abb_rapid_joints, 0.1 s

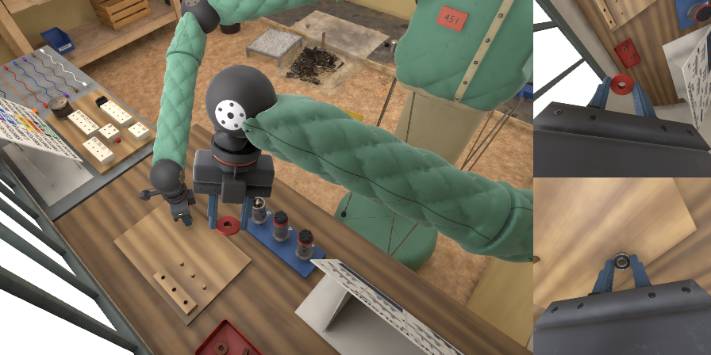R joints 73 55 -98 86 -99 67 -112, 804 -449 28, 0 0 -100, -57 -82 0, 30. L joints 81 11 -68 85 -120 103 108, 873 -131 431, 32 1 -95, -64 74 -21, 39. Torso joints 820. Base. Camera 1029 100 888, -45 -41 -79, -62 78 -5
T_ROB_R: MoveAbsJ [72.7,55.3,-98.1,86.2,-99.5,67.0,-111.5], vmax, fine, tool0;
T_ROB_R: g_MoveTo 30.4;
T_ROB_L: MoveAbsJ [80.8,10.6,-67.7,85.5,-120.4,102.7,108.3], vmax, fine, tool0;
T_ROB_L: g_MoveTo 38.7;
Set_torso [820.3];
Set_base [0.0,0.0,0.0];

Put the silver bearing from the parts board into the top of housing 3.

T_ROB_R: MoveAbsJ [72.7,55.4,-98.1,86.3,-99.6,66.8,-111.4], vmax, fine, tool0;
T_ROB_R: g_MoveTo 20.6;
T_ROB_L: g_MoveTo 0.7;
